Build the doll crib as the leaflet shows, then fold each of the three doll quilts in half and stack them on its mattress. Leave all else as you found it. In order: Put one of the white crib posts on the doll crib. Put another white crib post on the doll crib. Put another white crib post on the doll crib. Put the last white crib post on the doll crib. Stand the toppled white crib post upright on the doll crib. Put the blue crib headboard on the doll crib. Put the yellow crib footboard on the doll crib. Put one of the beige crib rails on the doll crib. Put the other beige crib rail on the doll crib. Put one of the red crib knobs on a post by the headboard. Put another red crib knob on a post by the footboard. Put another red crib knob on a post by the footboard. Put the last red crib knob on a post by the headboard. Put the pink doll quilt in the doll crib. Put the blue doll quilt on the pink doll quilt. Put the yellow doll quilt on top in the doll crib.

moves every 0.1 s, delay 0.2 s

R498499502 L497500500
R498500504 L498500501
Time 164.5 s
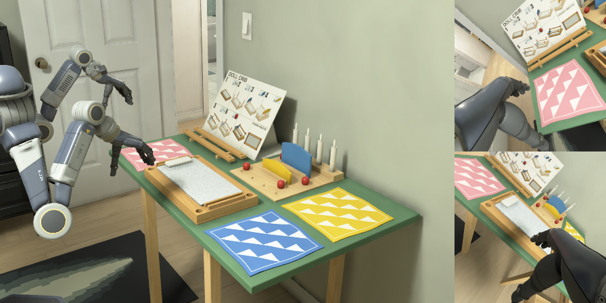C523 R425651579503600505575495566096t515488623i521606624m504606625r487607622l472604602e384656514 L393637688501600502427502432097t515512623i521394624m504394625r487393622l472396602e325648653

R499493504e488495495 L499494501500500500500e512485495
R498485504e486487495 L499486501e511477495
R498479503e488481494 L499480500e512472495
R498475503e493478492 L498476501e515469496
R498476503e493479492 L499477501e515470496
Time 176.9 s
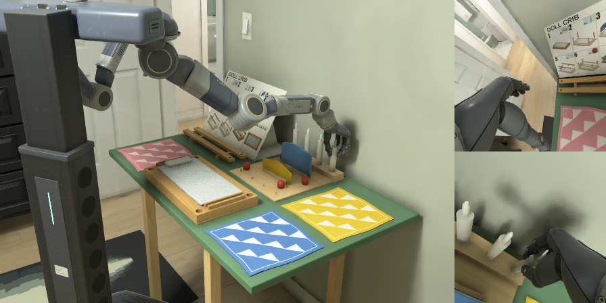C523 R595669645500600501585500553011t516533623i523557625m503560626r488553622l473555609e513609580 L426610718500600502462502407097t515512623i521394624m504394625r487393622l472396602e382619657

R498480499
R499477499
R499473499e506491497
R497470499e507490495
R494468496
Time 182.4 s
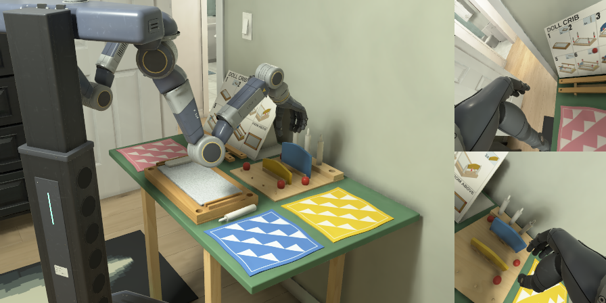C523 R551640627499600500575501566046t515516625i521577625m504577625r487578622l472580609e483635569 L426610718500600502462502407097t515512623i521394624m504394625r487393622l472396602e382619657

R530497527501504499500
R530497528501504499500
R530497528500505499500e525478517
R530498527500505499500
R530500527501504499500
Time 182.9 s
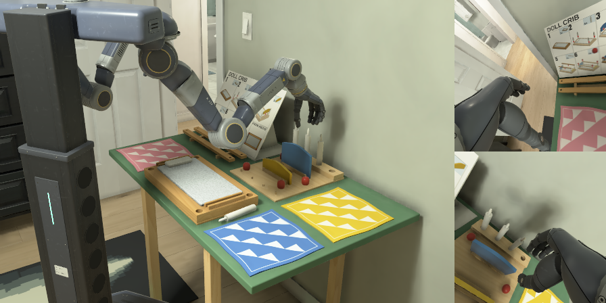C523 R569638644499600500580501560046t515516625i521577625m504577625r487578622l472580609e499625578 L426610718500600502462502407097t515512623i521394624m504394625r487393622l472396602e382619657

R529504526501504499500
R523514520500504499500
R516524513
R508527506
R502524501
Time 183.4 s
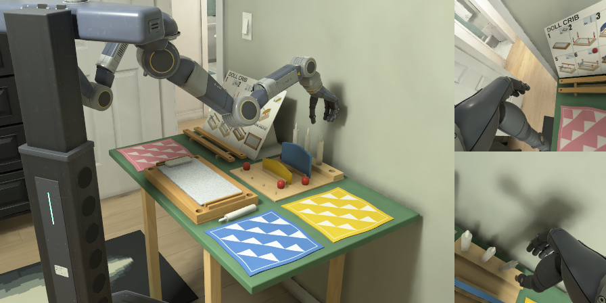C523 R584642658499600500584501554046t515516625i521577625m504577625r487578622l472580609e509612589 L426610718500600502462502407097t515512623i521394624m504394625r487393622l472396602e382619657

R499517498
R499509498
R499505498
hold
hold
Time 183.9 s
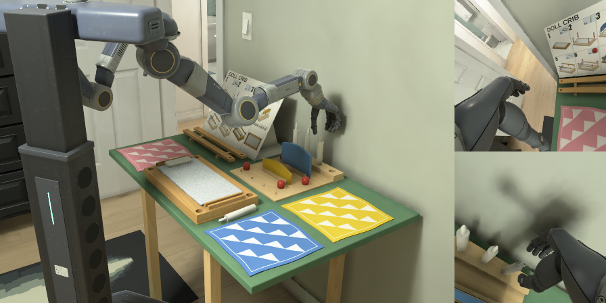C523 R586652659500600500584500554046t515516625i521577625m504577625r487578622l472580609e508613591 L426610718500600502462502407097t515512623i521394624m504394625r487393622l472396602e382620657

hold
R498502499
R498506499
R498511500
R499515500
R499519499
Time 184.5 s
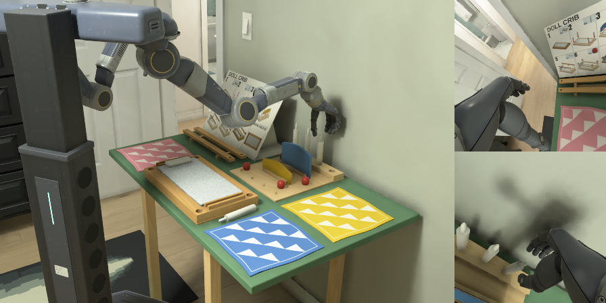C523 R586654659500600500584500554046t515516625i521577625m504577625r487578622l472580609e507613591 L426610718500600502462502407097t515512623i521394624m504394625r487393622l472396602e382620657

R499521499
R498522500
R498520500
R498516499
R499512499
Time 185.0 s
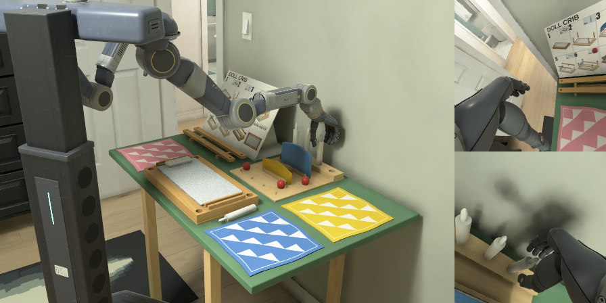C523 R586665659500600500584500554046t515516625i521577625m504577625r487578622l472580609e506615592 L426610718500600502462502407097t515512623i521394624m504394625r487393622l472396602e382619657

R499507499
R499502499
R498501499
hold
hold
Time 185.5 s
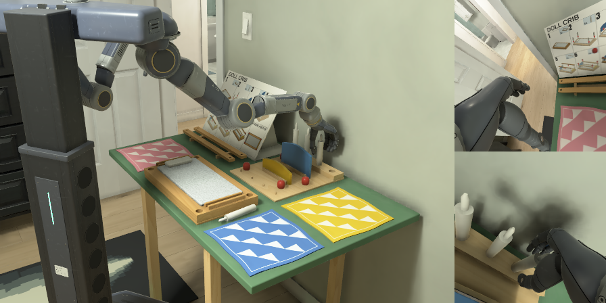C523 R586672659500600500584500554046t515516625i521577625m504577625r487578622l472580609e505615593 L426610718500600502462502407097t515512623i521394624m504394625r487393622l472396602e382620657

hold
Rt500505500i500495500m500495500r500495500l500494500
hold
Rt500505500i500495500m500495500r500495500l500494500
Rt500505500i500495500m500495500r500494500l500495500
Rt500505500i500495500m500495500r500494500l500495500
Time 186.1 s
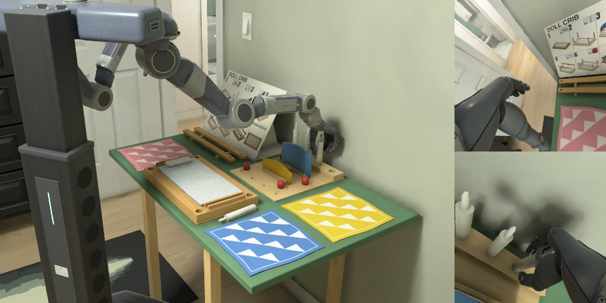C523 R586672659500600500584500554037t515520625i521573625m504573625r488574622l472574609e505615593 L426610718500600502462502407097t515512623i521394624m504394625r487393622l472396602e382620657

Rt500505500i500495500m500495500r500494500l500495500
Rt500505500i500495500m500495500r500494500l500495500
Rt500506500i500495500m500495500r500494500l500495500
Rt500506500i500495500m500495500r500494500l500495500
Rt500506500i500495500m500495500r500494500l500495500
